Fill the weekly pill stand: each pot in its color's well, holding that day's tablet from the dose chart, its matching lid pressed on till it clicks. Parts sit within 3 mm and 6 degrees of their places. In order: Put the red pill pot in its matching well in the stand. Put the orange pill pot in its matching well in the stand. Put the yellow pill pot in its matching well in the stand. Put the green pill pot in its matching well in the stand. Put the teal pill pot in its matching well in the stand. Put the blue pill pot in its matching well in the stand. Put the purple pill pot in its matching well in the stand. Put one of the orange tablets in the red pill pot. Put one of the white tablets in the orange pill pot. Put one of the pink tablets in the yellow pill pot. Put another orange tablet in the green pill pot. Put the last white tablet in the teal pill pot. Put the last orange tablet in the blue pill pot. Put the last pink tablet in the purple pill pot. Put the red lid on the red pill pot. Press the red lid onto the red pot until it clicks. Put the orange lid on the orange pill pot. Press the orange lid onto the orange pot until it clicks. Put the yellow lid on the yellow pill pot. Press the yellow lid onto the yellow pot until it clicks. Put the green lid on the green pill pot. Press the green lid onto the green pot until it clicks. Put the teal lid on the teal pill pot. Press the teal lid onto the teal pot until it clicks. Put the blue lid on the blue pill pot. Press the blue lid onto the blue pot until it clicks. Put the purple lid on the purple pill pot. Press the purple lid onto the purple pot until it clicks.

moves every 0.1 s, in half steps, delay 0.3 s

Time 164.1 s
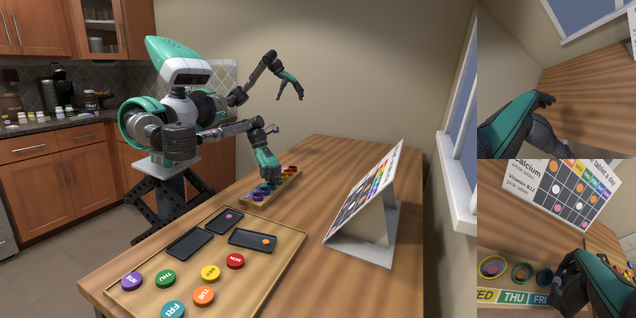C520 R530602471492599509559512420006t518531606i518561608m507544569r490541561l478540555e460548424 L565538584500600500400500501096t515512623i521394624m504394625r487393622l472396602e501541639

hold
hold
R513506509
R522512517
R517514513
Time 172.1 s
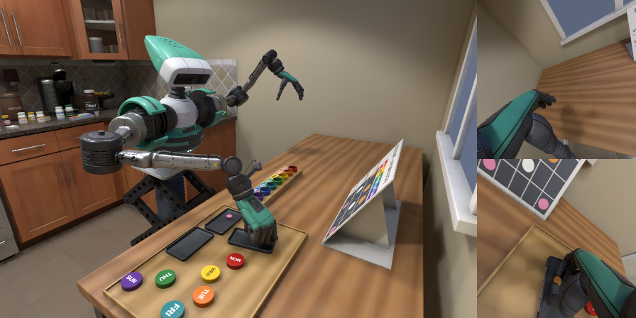C520 R515612398491599508578512438006t518531606i518561608m506543571r490540563l479539557e415550406 L565538584500600500400500501096t515512623i521394624m504394625r487393622l472396602e501541639

R498496501
R499474503
R503450512
R506442543
R510450576
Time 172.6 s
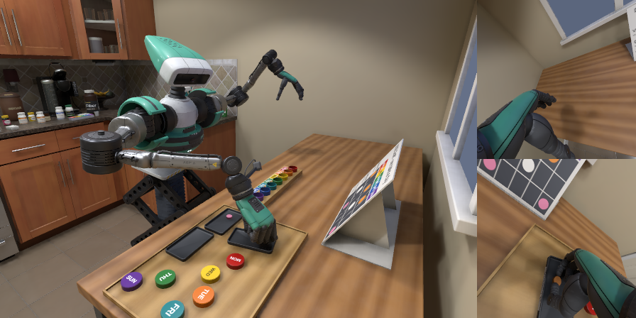C520 R515611398491599508578512438006t518531606i518561608m506543569r490541562l478540556e415550406 L565538584500600500400500501096t515512623i521394624m504394625r487393622l472396602e501541639

R513470596499500503500
R514490605e540490503
R516500608e549490507
R515502606e553494509
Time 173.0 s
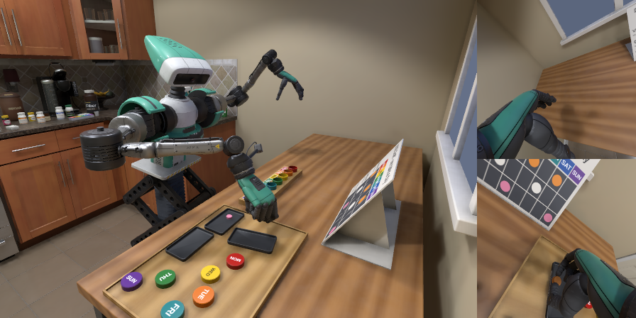C520 R517600413491599507578512438006t518531606i518561608m506543569r490541562l478540556e418547406 L565538584500600500400500501096t515512623i521394624m504394625r487393622l472396602e501541639

R513502607
R513506607
R515504604
R513506596e564496523
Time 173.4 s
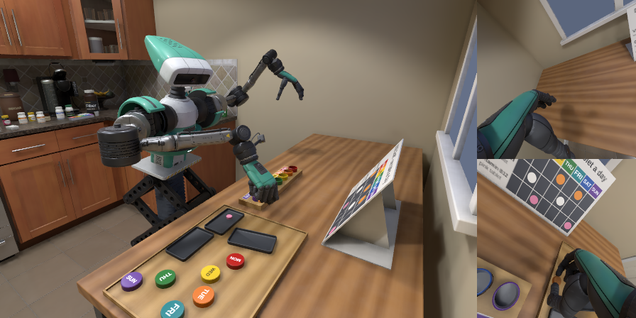C520 R520601436490599507577512438006t518531606i518561608m506543569r490541562l478540556e429546408 L565538584500600500400500501096t515512623i521394624m504394625r487393622l472396602e501541639

R510504576
R505502553
R503500527
R500500507
